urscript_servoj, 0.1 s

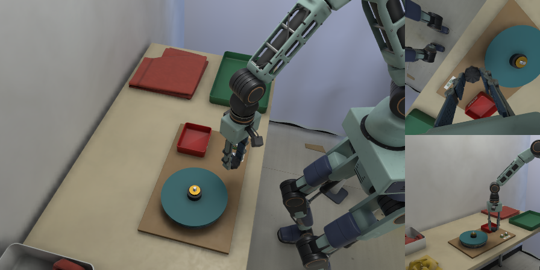R joints 29 34 36 113 -29 42 -100, 477 4 130, 0 0 -100, 82 58 0, 40. Torso joints 373. Base. Camera 664 577 900, -10 -65 -75, -99 10 5
servoj([0.4991, 0.6001, 0.6282, 1.9681, -0.5111, 0.7400, -1.7487])
rq_move(181)
set_torso([0.373])
set_base([0.000, 0.000, 0.0000])

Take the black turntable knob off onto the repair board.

servoj([0.4821, 0.5896, 0.5867, 2.0003, -0.4968, 0.7028, -1.6079])
rq_move(203)
